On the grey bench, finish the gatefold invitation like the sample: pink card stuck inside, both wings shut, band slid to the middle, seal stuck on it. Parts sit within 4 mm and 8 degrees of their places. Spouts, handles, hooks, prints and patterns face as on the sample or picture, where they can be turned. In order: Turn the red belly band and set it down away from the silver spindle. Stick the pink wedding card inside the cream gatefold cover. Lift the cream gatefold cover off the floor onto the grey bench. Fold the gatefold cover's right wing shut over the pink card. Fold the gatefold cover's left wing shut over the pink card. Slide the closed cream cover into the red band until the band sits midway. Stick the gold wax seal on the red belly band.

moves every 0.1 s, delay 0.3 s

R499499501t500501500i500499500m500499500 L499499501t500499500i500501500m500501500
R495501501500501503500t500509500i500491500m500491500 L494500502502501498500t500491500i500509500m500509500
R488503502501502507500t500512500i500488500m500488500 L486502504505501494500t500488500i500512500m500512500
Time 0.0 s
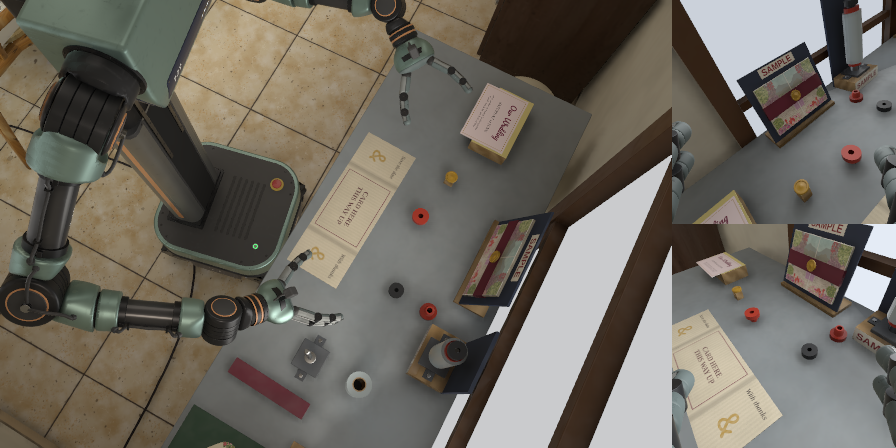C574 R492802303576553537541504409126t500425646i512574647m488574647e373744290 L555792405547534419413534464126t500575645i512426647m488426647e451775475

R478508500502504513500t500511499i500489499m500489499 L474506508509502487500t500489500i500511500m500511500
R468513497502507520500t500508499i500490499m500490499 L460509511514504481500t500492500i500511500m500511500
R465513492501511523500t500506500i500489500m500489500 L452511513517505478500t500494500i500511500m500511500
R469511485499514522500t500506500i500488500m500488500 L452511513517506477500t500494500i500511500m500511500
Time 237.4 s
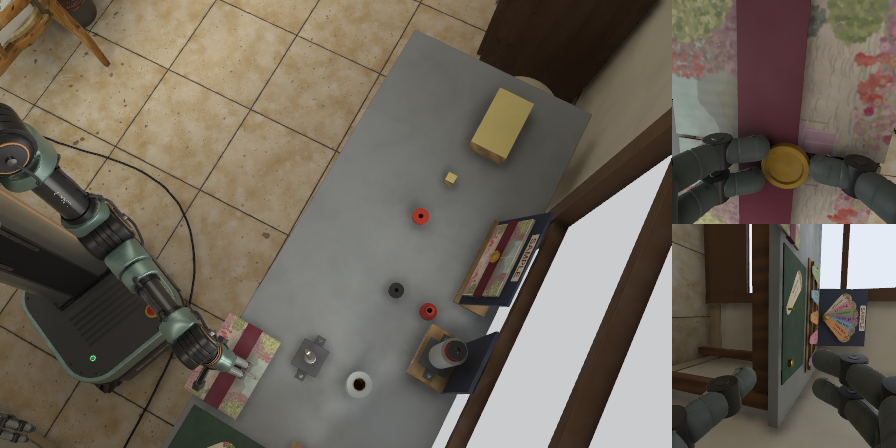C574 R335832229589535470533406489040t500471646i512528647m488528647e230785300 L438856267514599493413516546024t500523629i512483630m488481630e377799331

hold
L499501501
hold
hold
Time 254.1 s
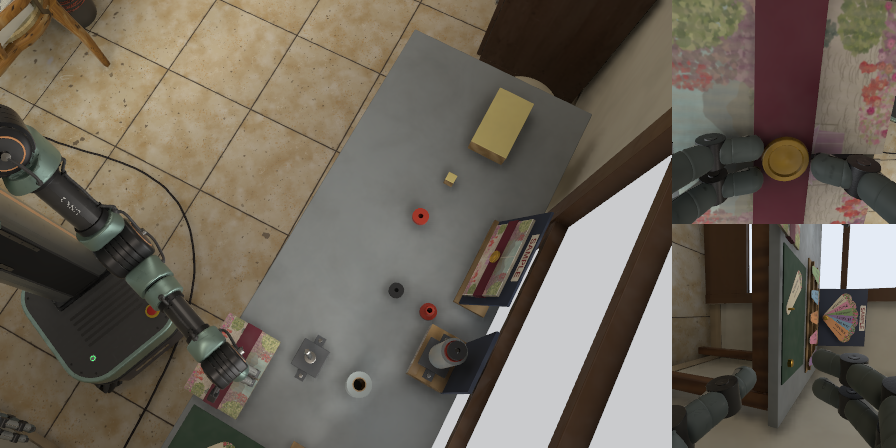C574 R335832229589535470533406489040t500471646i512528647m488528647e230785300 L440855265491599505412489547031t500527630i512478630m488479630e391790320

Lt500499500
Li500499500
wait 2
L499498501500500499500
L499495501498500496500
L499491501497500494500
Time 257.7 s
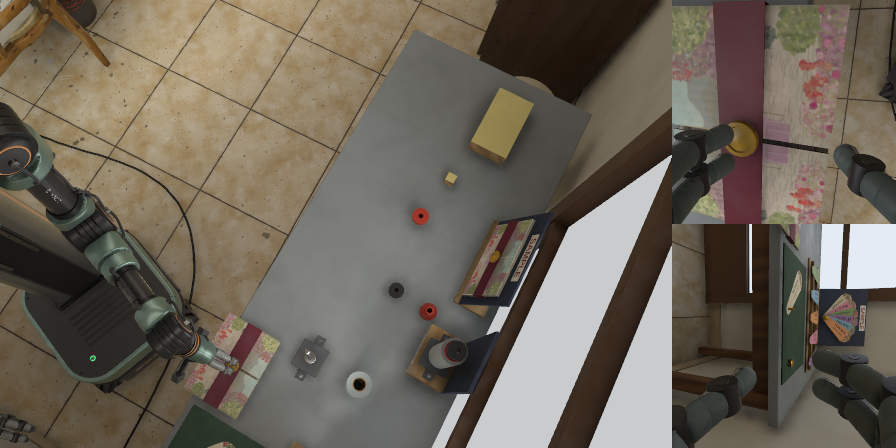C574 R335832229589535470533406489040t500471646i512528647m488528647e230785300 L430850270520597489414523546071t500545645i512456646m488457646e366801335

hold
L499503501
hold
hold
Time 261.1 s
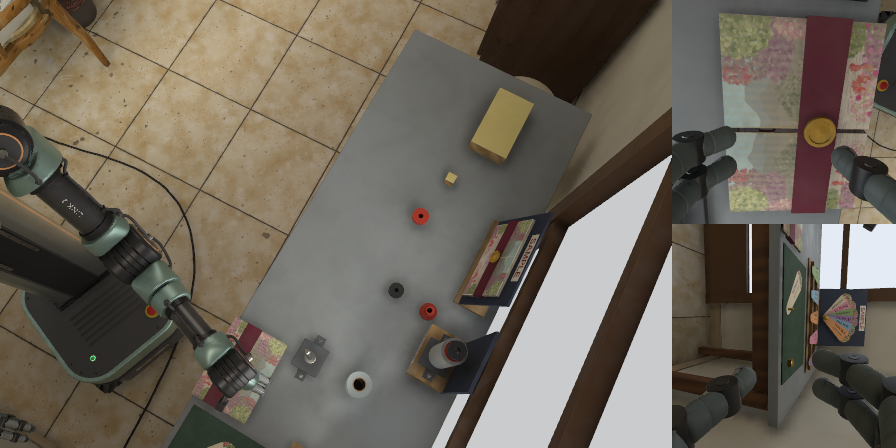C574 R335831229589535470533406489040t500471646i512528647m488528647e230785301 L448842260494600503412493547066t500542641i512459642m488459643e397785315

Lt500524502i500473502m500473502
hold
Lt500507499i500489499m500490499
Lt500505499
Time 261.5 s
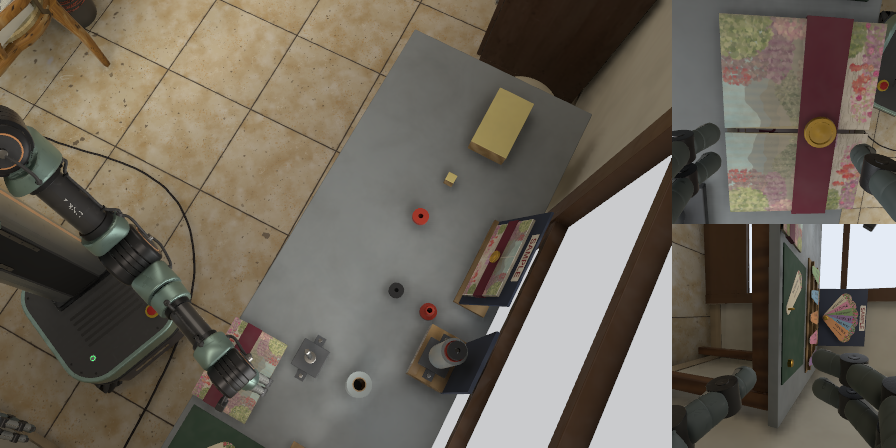C574 R335832229589535470533406489040t500471646i512528647m488528647e230785300 L448842260494600503412493547104t500562647i512442647m488441648e397785315

Lt500503499m500499500
hold
L499502501t500494500i500505500m500505500
L500507501
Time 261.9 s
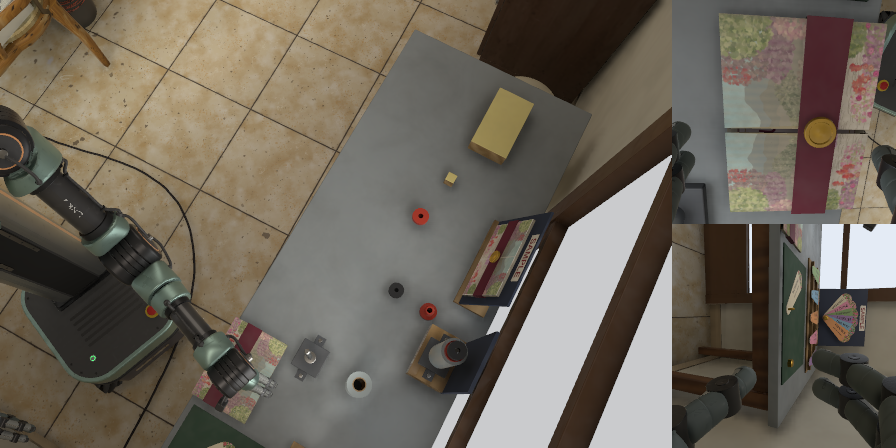C574 R335832229589535470533406489040t500471646i512528647m488528647e230785300 L448842260494600503412493547126t500574646i512426646m488426647e397785315

L500512500t500495500i500505500m500504500
L501515500i500501500m500499500
L500516500t500493503i500506502m500506502
L500512501t500499500i500502500m500503500
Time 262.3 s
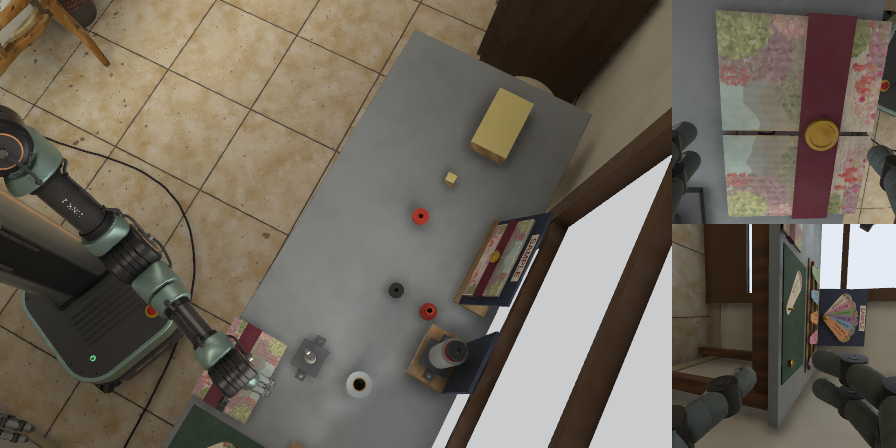C574 R335832229589535470533406489040t500471646i512528647m488528647e230785300 L448845260494600504412493547122t500569646i512430647m488431647e397785315

L499509501t500493502i500507502m500506502
L499506501t500482502i500515502m500513502
L500504500t500499500i500501500m500500499
L500501500t500494501i500505501m500505501
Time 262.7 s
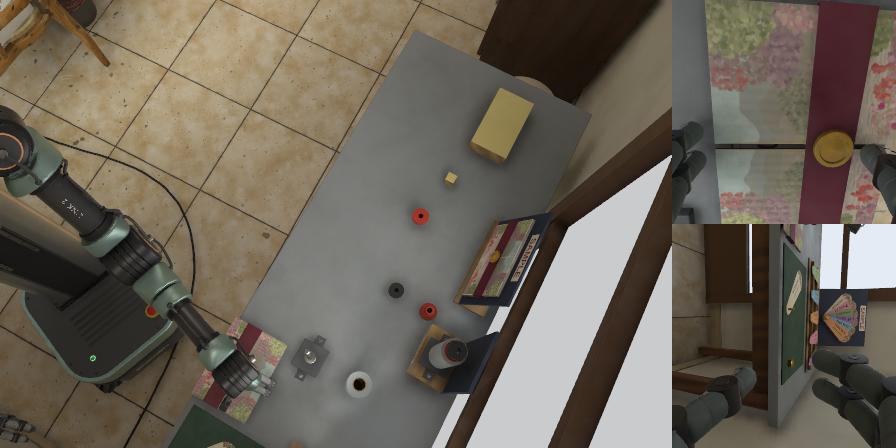C574 R335832229589535470533406489040t500471646i512528647m488528647e230785300 L449851260494600504412493547114t500565647i512435648m488435648e397785315

Lt500513497i500491498m500493498
Lt500509497i500493498m500494498
hold
hold
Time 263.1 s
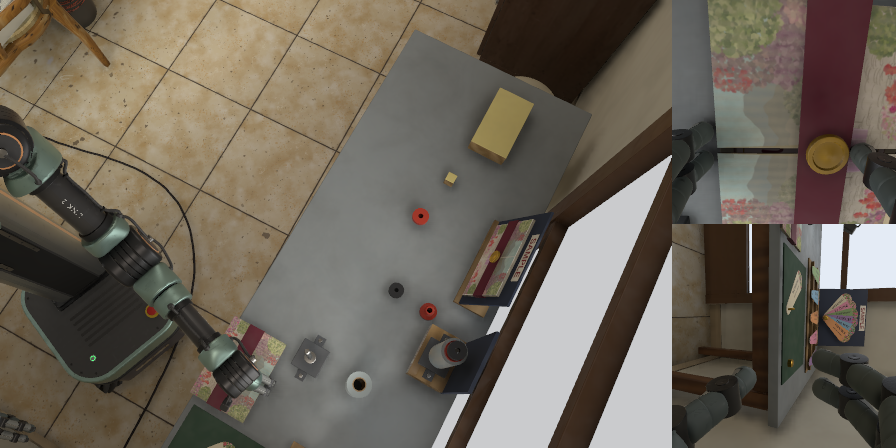C574 R335832229589535470533406489040t500471646i512528647m488528647e230785300 L449853260494600503412493547100t500558648i512441649m488440649e397784314

hold
Lt500495500m500501500
L499498501t500493501i500502501m500503501
Lt500498500i500501500m500501500
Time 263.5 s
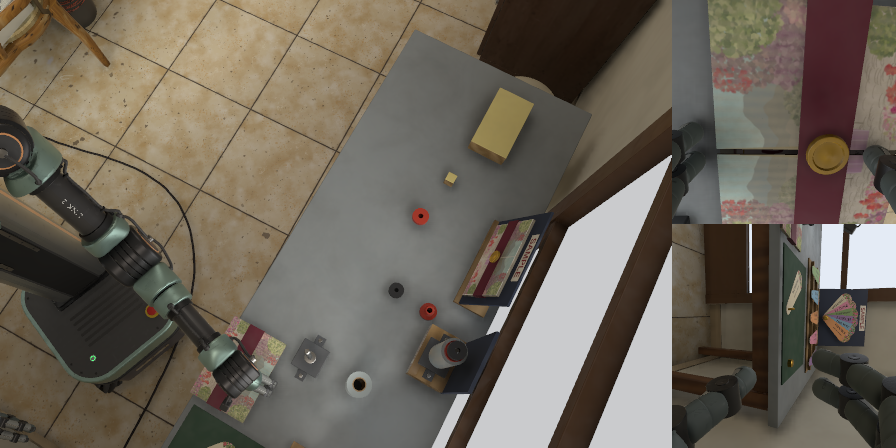C574 R335832229589535470533406489040t500471646i512528647m488528647e230785300 L449853260494600503412493547116t500567645i512434647m488434647e397785315

Lt500498501i500502501m500502501
Li500501500m500501500
L500499500i500501500
hold
Lt500499500i500501500m500501500
Lt500499499i500502499m500502499
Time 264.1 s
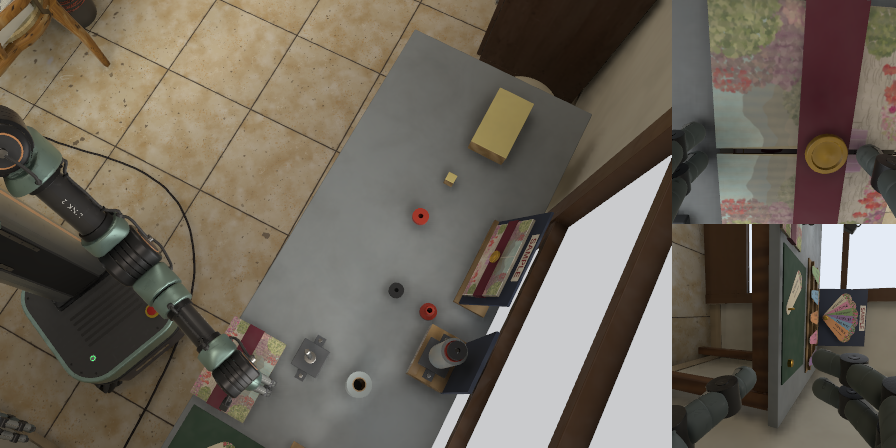C574 R335832229589535470533406489040t500471646i512528647m488528647e230785300 L449852260494600503412493547109t500562646i512436647m488436647e397785315

Lt500498499i500509499m500509499
Lt500498499m500504499
Lt500498500i500504500m500505500
Lt500498500i500502500
Lt500498500
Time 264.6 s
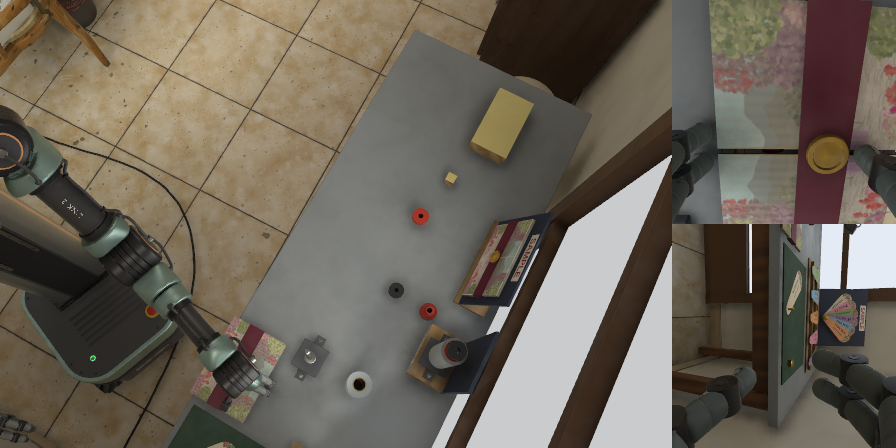C574 R335832229589535470533406489040t500471646i512528647m488528647e230785300 L449852260494600503412493547100t500559646i512442647m488443647e397784314

Lt500501500
Lt500498500i500504500m500504500
Lt500497500
hold
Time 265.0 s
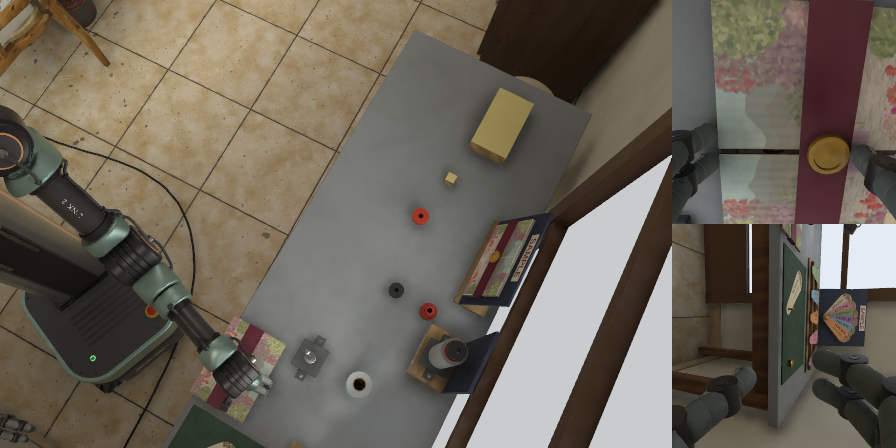C574 R335832229589535470533406489040t500471646i512528647m488528647e230785300 L449852260494600503412493547095t500557646i512445647m488445647e397785314

Li500498500m500498500
Lt500499500
Li500498500m500498500
hold
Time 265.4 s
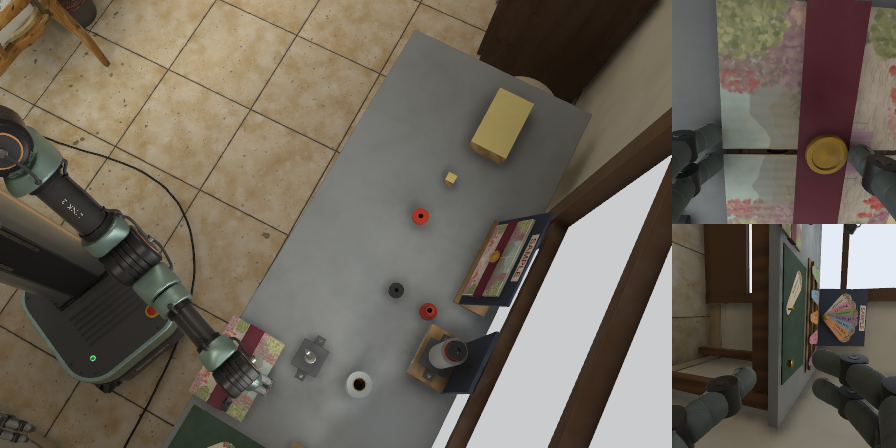C574 R335832229589535470533406489040t500471646i512528647m488528647e230785300 L449852260494600503412493547091t500556645i512448646m488448647e397785314

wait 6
L501499500t500499500i500501500m500501500
L502499500
L504499498
L505499497t500499500
L506499497
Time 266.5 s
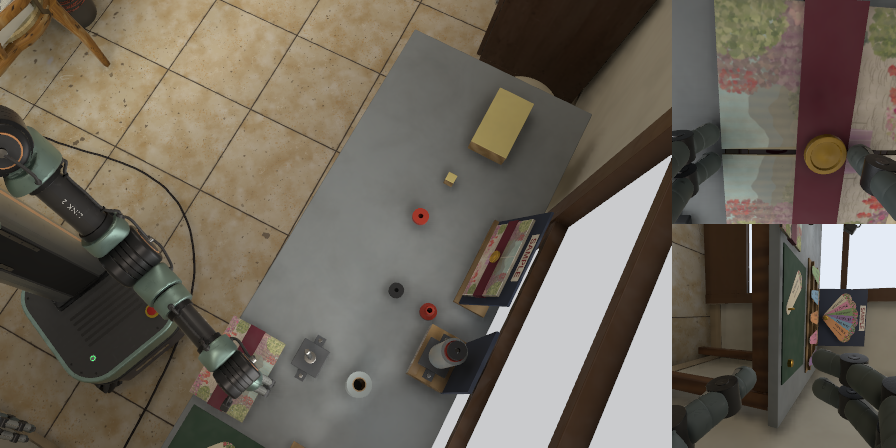C574 R335832229589535470533406489040t500471646i512528647m488528647e230785300 L449852260494600503412493547092t500555645i512446647m488446647e397784314

L506499498
L505499498
L505498498
L503499499
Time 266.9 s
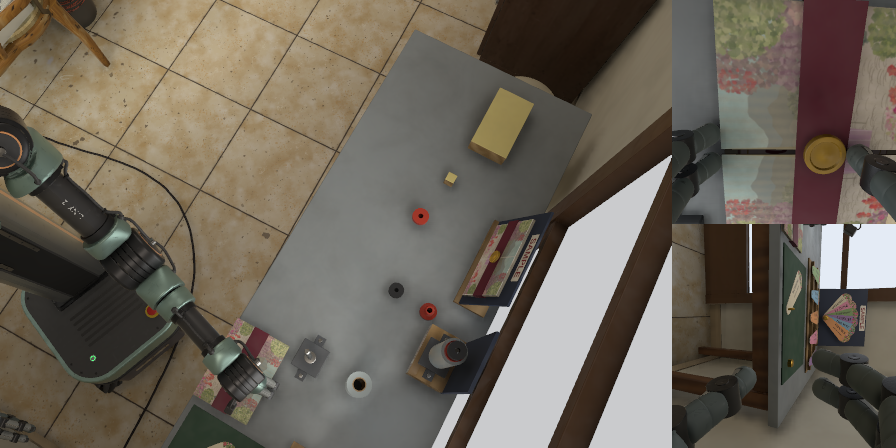C574 R335832229589535470533406489040t500471646i512528647m488528647e230785300 L452852258494600504412493547091t500554645i512447646m488447647e399782312

hold
hold
hold
Li500501500
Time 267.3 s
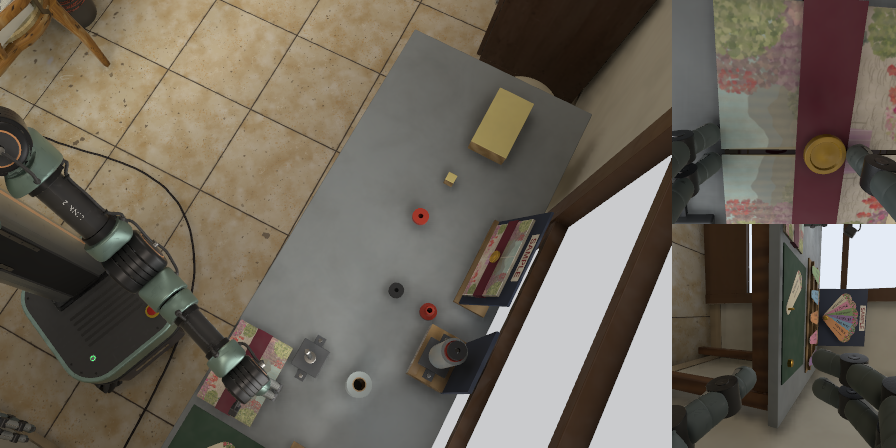C574 R335832229589535470533406489040t500471646i512528647m488528647e230785300 L453853257494600504412493547091t500554645i512447646m488447647e401779311

Lt500496500i500503500m500503500
hold
Li500503500m500503500
Lt500497500i500503500m500503500
Lt500501500i500500501m500500501
Li500499500m500499500
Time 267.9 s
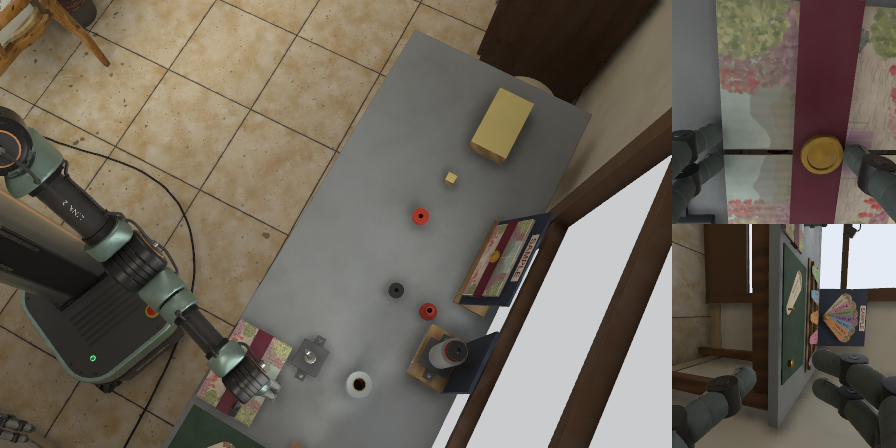C574 R335832229589535470533406489040t500471646i512528647m488528647e230785301 L453852257494600503412493547086t500552645i512449646m488449647e401779310

Li500499500
hold
hold
Lt500504500i500496500m500496500
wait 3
Lt500501500i500499500
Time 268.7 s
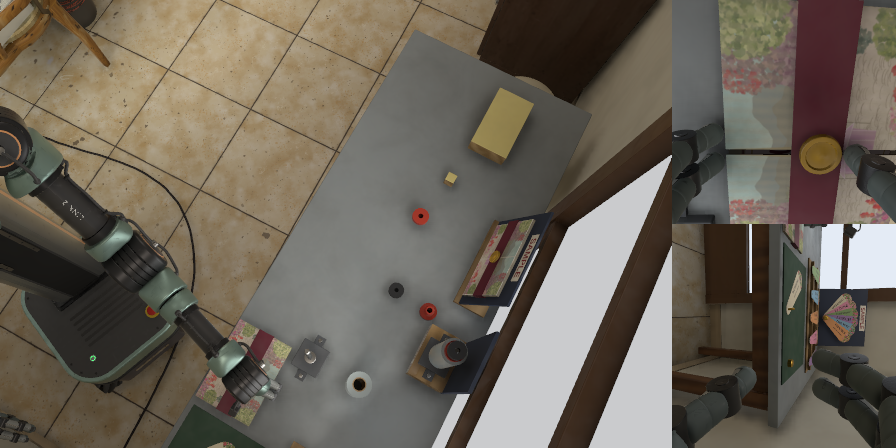C574 R335832229589535470533406489040t500471646i512528647m488528647e230785300 L453852257494600503412493547088t500553645i512448647m488448647e401779311

hold
L500498500
L500494500
L498491502
L491492506499499498500
L484493509497499495500
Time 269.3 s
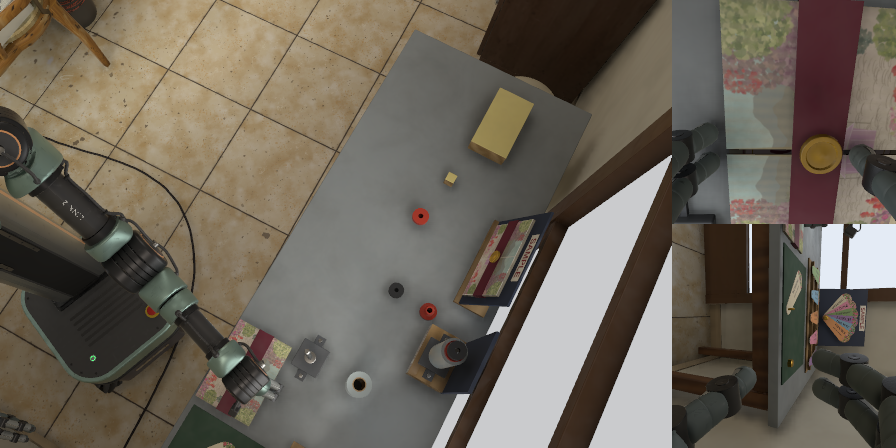C574 R335832229589535470533406489040t500471646i512528647m488528647e230785300 L454852257494600503412493547094t500556645i512445647m488445647e402779310

L477495512496499492500
L474496514496499491500
L476499512496499492500
L481501510497499494500
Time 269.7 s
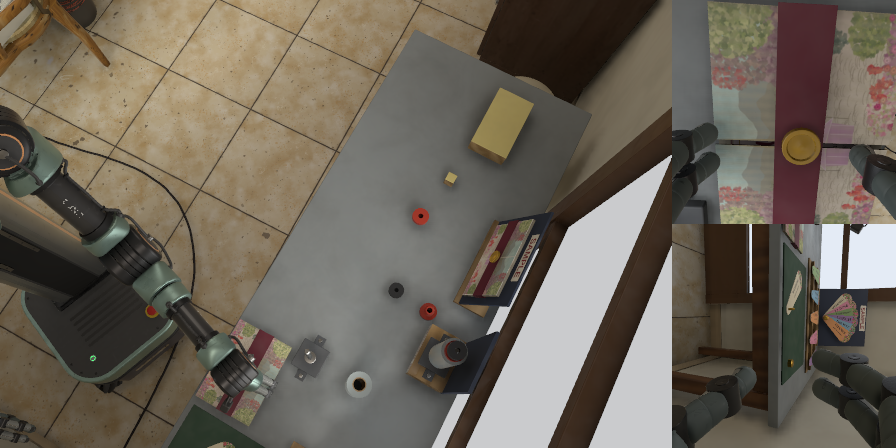C574 R335832229589535470533406489040t500471646i512528647m488528647e230785300 L449849260499600500411499547094t500557645i512445647m488445647e397785315

L490505505
L497508501
L500508500
L500506501499500500500
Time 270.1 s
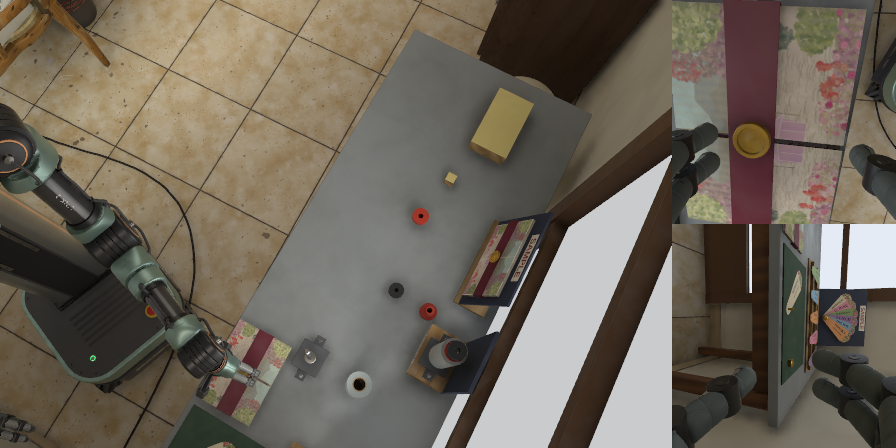C574 R335831229589535470533406489040t500471646i512528647m488528647e230785300 L440849264510599495411511545094t500557645i512445647m488445647e382796326

hold
hold
hold
hold
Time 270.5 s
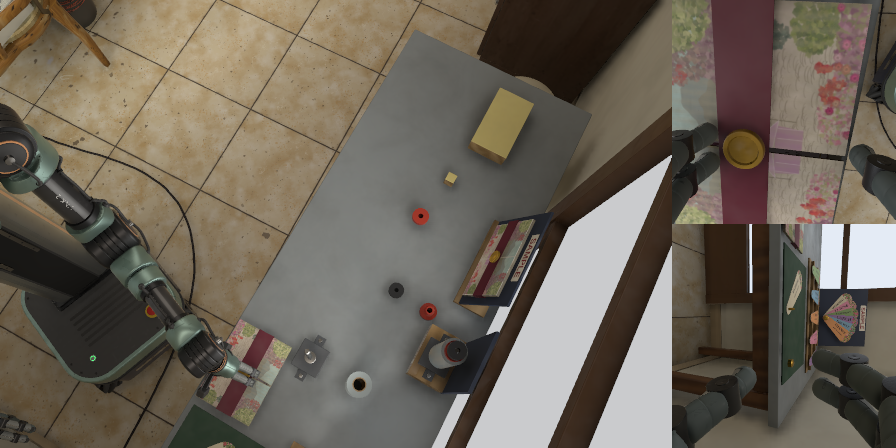C574 R335832229589535470533406489040t500471646i512528647m488528647e230785300 L440853264510599495411511545094t500557645i512445647m488445647e381796326

Lt500494500i500504500m500505500
hold
Li500505500
Lt500499500i500501500m500501500
Lt500499500i500501500m500502500
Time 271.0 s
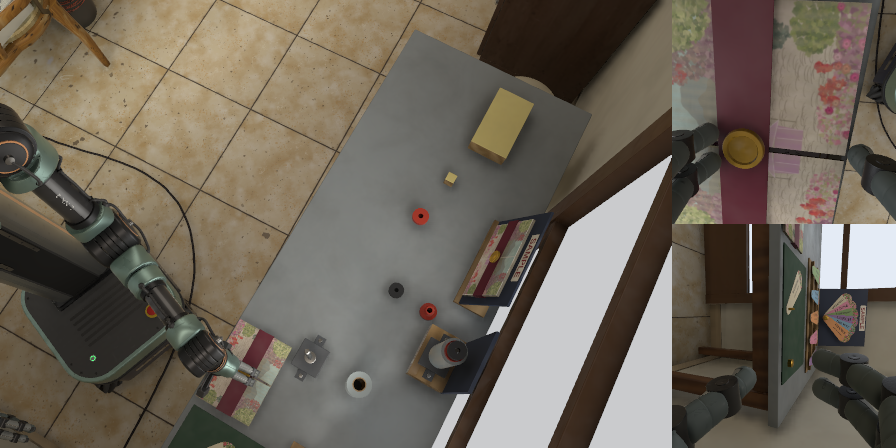C574 R335832229589535470533406489040t500471646i512528647m488528647e230785300 L440852264510599495411511545090t500554645i512447647m488447647e381796327

Lt500498500i500501500
Lt500497500i500502500m500503500
Li500503500m500503500
Lt500501500i500501500m500501500
Lt500501500
hold
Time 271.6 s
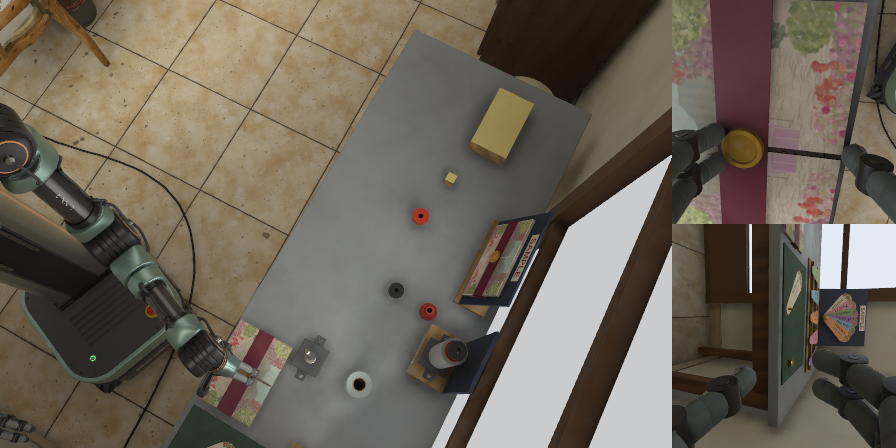C574 R335832229589535470533406489040t500471646i512528647m488528647e230785300 L440852264510599495411511545083t500550645i512450647m488450647e381796327

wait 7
Lt500505500i500495500m500495500
Lt500513500i500486500m500487500
hold
Lt500508500m500492500
Lt500504500
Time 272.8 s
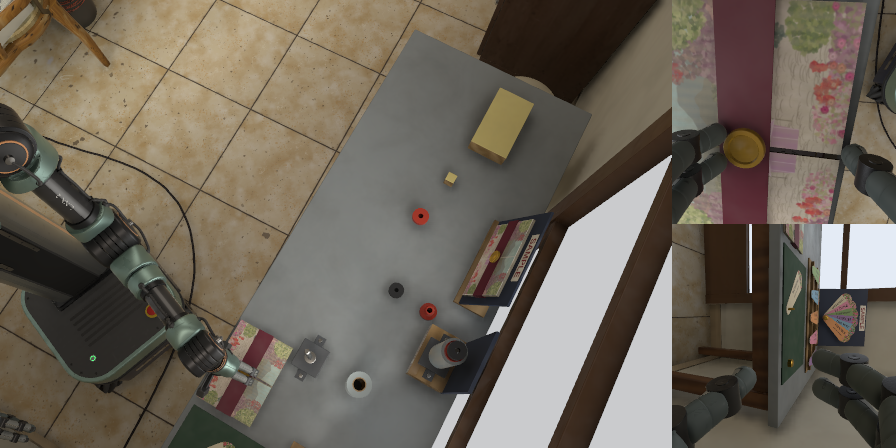C574 R335832229589535470533406489040t500471646i512528647m488528647e230785300 L440852264510599495411511545085t500552645i512450647m488450647e381796327

Lt500501500
hold
hold
L500498501
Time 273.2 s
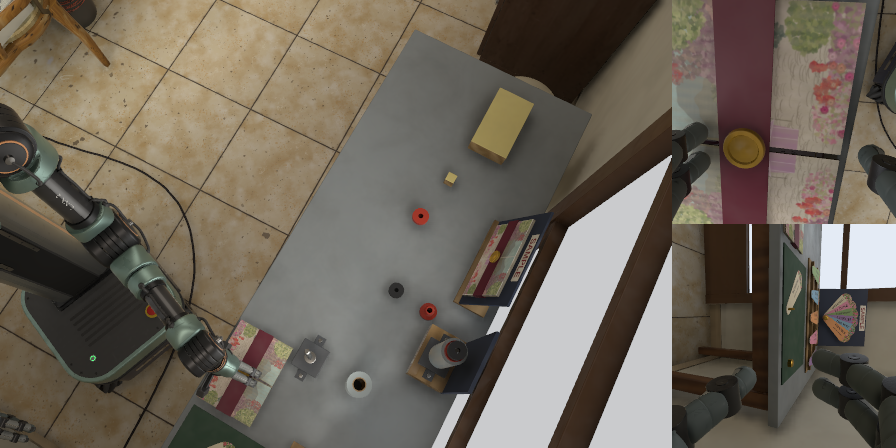C574 R335832229589535470533406489040t500471646i512528647m488528647e230785300 L440852264510599495411511545109t500564646i512438647m488438647e381796327

L500494501
L499488501500500499500
L497477503499500497500
L495467505497500494500
L494458508495500490500
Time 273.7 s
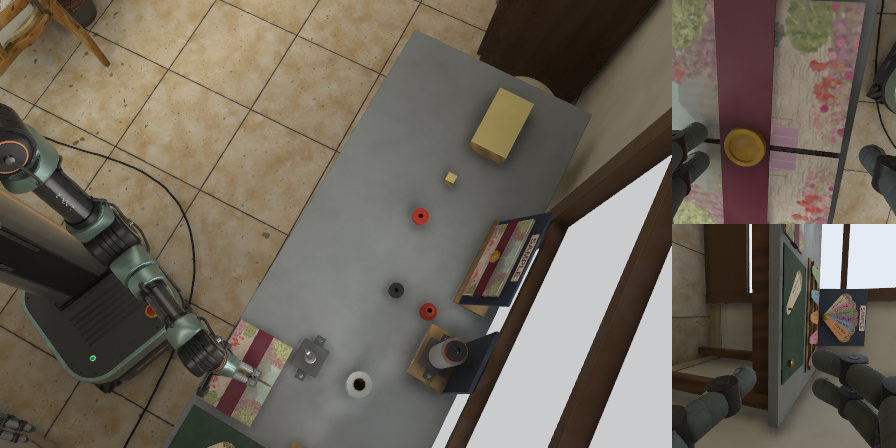C574 R335832229589535470533406489040t500471646i512528647m488528647e230785300 L440851265510599495411511545109t500564646i512437647m488437647e382796327

L493455510494500488500
L493462509495500489500
L495474506496501492500
L498486503
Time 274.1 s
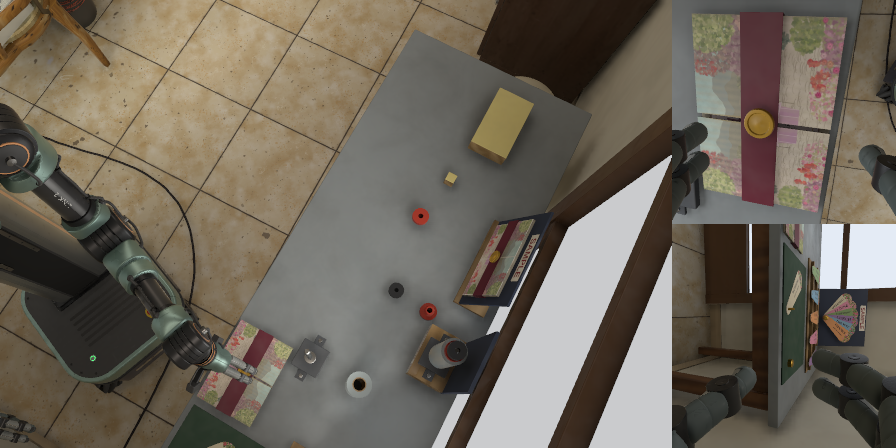C574 R335832229589535470533406489040t500471646i512528647m488528647e230785300 L439838266519598490413521544109t500564646i512437647m488437647e377799330

L500496501500500499500
hold
hold
hold
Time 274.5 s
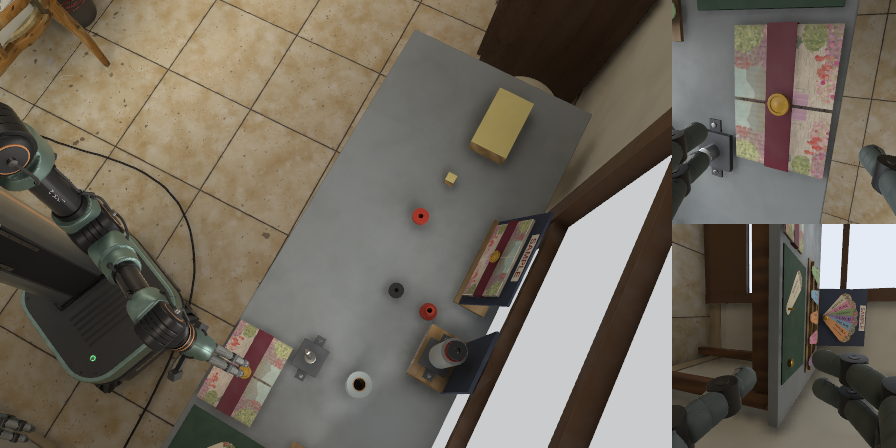C574 R335831229589535470533406489040t500471646i512528647m488528647e230785300 L437826269530594484417534543109t500564646i512437647m488437647e371800333

L499499501
hold
hold
hold
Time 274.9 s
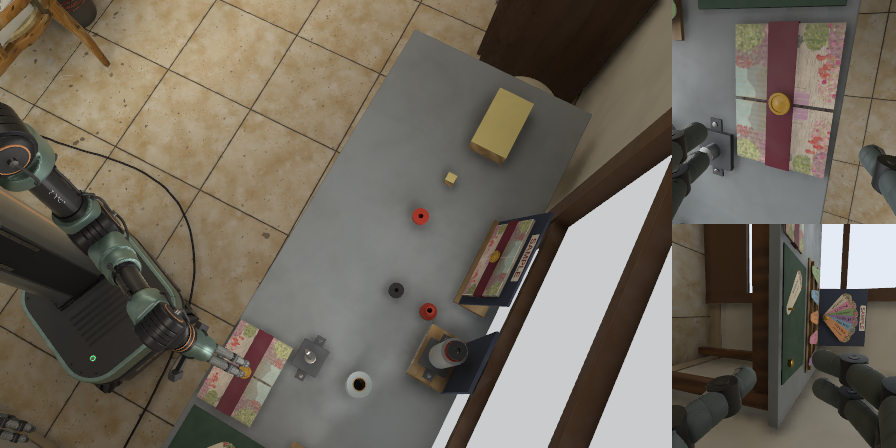C574 R335832229589535470533406489040t500471646i512528647m488528647e230785300 L438826269531594484416534543109t500564646i512437647m488437647e371800333

hold
hold
hold
hold
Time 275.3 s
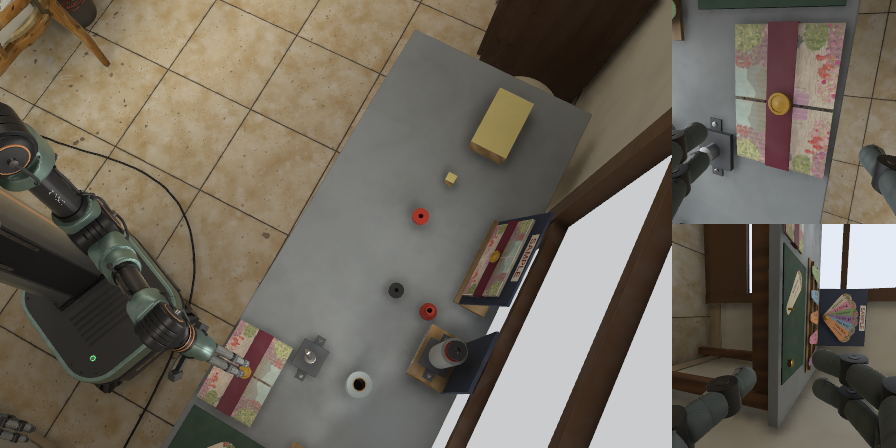C574 R335832229589535470533406489040t500471646i512528647m488528647e230785300 L438826269531594484416534543109t500564646i512437647m488437647e371800333

hold
hold
hold
hold
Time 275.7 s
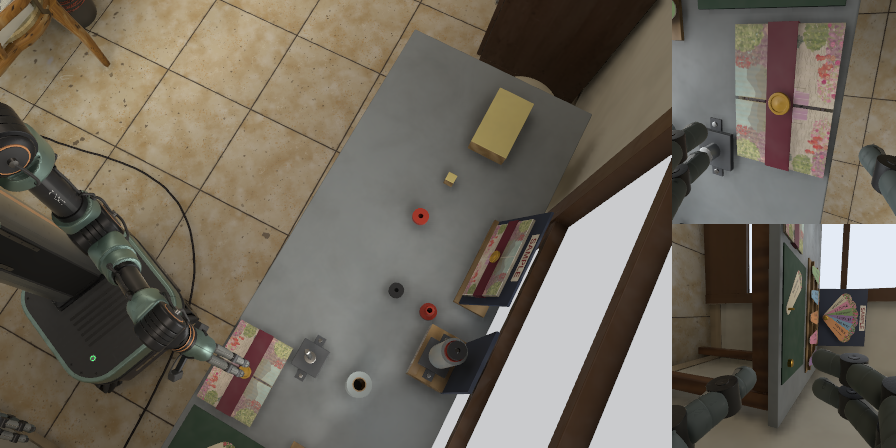C574 R335832229589535470533406489040t500471646i512528647m488528647e230785300 L438826269531594484416534543109t500564646i512437647m488437647e371800333

done
